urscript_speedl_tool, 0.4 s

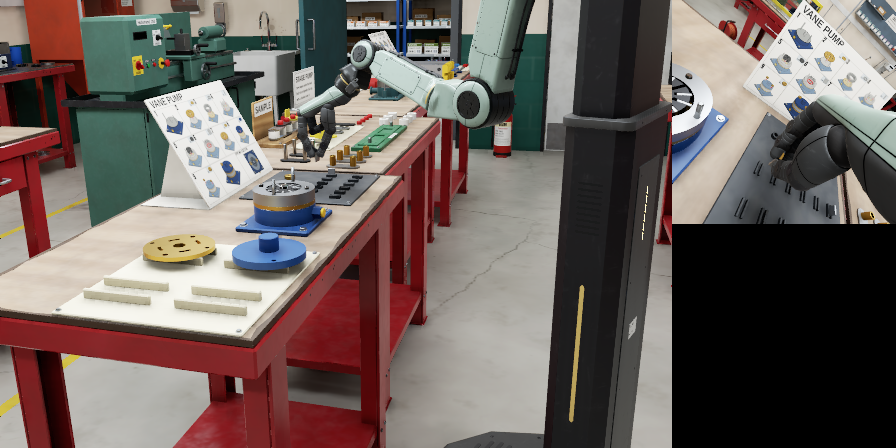R -58 367 1768, -4 100 3, -95 -5 31, 0, tips 20 45 148, 31 65 150, 8 63 150, -13 51 67. Base. Camera 490, -1 30 95, 100 2 0

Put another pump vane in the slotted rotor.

speedl(in_tool([0.239, 0.057, -0.067, 0.00, 0.08, -1.68]), a=5)
rq_move(255)
set_thumb([0.000, 0.000, 0.000])
set_index([0.000, 0.000, 0.000])
set_middle([0.000, 0.000, 0.000])
set_ring([0.000, 0.000, 0.000])
set_base([0.000, 0.000, 0.000])
